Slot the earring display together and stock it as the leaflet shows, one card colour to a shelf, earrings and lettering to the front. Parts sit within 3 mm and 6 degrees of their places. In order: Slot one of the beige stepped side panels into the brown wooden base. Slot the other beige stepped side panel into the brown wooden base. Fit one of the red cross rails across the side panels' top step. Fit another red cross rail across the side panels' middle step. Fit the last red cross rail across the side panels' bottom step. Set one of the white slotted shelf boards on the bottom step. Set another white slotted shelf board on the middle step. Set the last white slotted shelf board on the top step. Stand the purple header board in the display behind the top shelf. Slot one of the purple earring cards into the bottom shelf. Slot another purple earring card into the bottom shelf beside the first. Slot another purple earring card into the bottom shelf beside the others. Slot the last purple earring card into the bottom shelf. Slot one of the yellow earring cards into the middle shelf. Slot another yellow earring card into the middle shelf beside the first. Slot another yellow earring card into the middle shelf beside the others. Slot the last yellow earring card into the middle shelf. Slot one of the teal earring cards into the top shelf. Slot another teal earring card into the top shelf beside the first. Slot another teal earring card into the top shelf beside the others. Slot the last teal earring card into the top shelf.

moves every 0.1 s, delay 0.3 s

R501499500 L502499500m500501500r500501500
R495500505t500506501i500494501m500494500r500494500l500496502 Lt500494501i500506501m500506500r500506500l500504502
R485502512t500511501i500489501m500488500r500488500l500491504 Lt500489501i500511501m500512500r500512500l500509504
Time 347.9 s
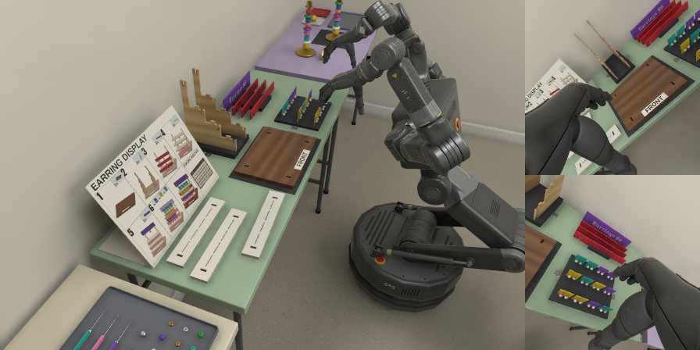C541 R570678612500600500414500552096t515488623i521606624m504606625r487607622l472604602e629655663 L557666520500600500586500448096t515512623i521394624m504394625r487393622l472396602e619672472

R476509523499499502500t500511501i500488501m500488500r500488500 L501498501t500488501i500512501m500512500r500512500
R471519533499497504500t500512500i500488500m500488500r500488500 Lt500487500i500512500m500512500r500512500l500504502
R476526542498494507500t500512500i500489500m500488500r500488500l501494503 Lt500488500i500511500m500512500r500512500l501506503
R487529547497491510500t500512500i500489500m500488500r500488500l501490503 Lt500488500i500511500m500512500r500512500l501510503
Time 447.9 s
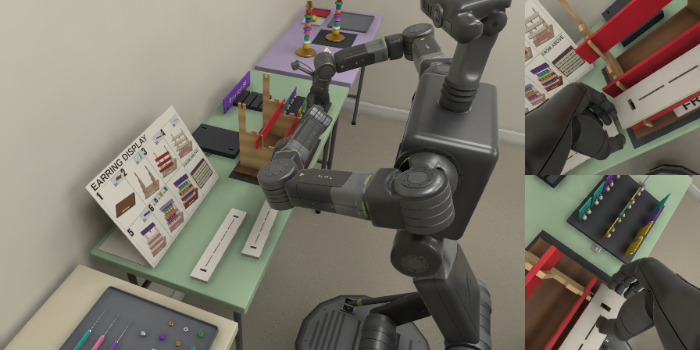C541 R540716579473587458526548584045t516517625i522576625m504577625r487577621l472579610e622639570 L519720514513599498593487466022t515471625i521434625m504435625r488434621l472432609e508666431

R496500490 L506498505i503500501
R496504490i499489498 L506501505
R496507490 L506503505
R496508490 L506504505
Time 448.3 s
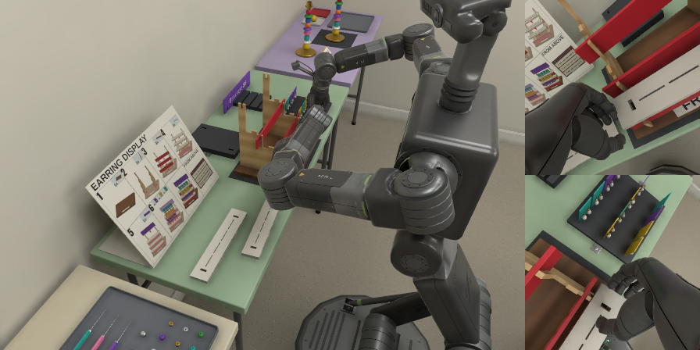C541 R540717579472587458526548584045t516517625i522577625m504577625r487577621l472579610e622639570 L519720514513599498593487466022t515471625i521435625m504435625r488434621l472432609e508666431

R496507490497499502500i499490499m500488497 L506504505i503500500
R496509489 L506505505
R495508489i499492500 L506504505501503500500
Ri500492499
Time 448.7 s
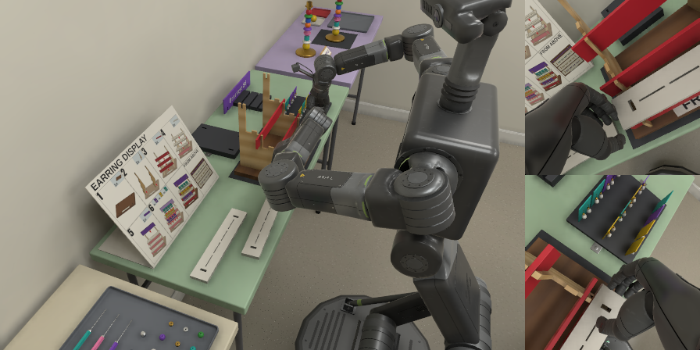C541 R540719579472587459526548584043t516517625i521575625m504576625r487577621l472579610e622639570 L519722514513599498593487466021t515471625i521435626m504435625r488434621l472432609e508666431

Ri500492499m500491499
Rm500492500 Li503498500
Ri500493499
R496503491t499499500i500494499m500494500r501502501l500501499 L505501503t500502500i504496500m500498500r499499500l500499500
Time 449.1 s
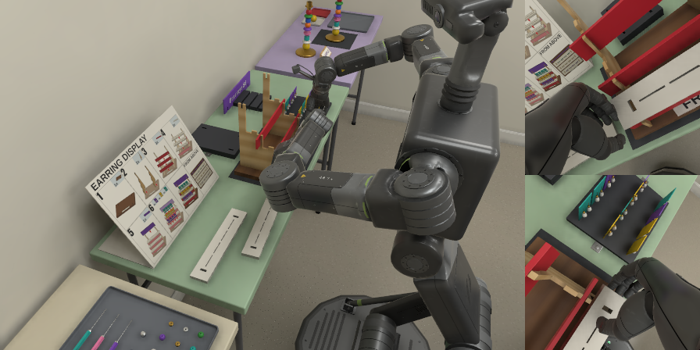C541 R540720579471586458526549583043t516517625i520575625m504574624r487577621l472579610e621640570 L519723514512599498593488466021t515471625i521436625m504435625r488434621l472432609e509667432

R500503500i500495499m500495500 L502500495501502498500i504495501
R503501508i501495499 L499497489r500499500
R504492510t500499500i501497500m500497500 L498488490i502497501
R503481507i501502501m500502501 L498480495i500499500
R500477497500500500500i500506501m500507501 L502480505500501499500i497501500
R497482488500501499500m500507501 L504488512500502498500e504490512
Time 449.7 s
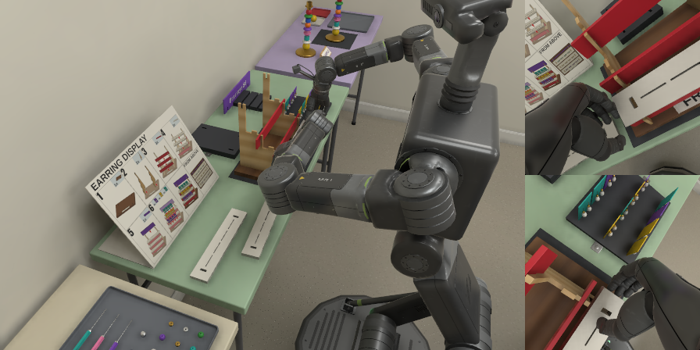C541 R540721580471585456525550583040t515516625i521572624m504571624r488579622l472580609e622640570 L520723512513599499593488465026t515473625i524432626m504433625r487433621l472431609e507668429

R494492482500501498500i500504500 L505497516i498502500
R492499480501501498500i500502500 L503503515500501498500
R495505486501501498500 L503507508
R498507492 L501508502
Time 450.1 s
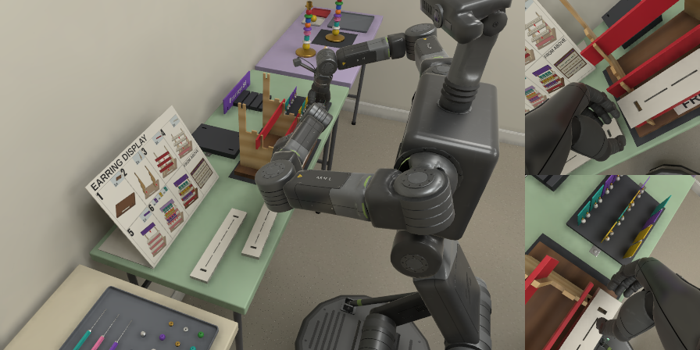C541 R540715581471585456525551583044t515516625i521575625m504575625r488579622l472580609e623639570 L520717513514599499592486464026t515473624i523432626m504433625r488433621l472431609e507665430

R500509497 L500508499
R501509498 L500507499
R501509498i500504501 L501506499
R500508497i500506501m500503500 Li499498500
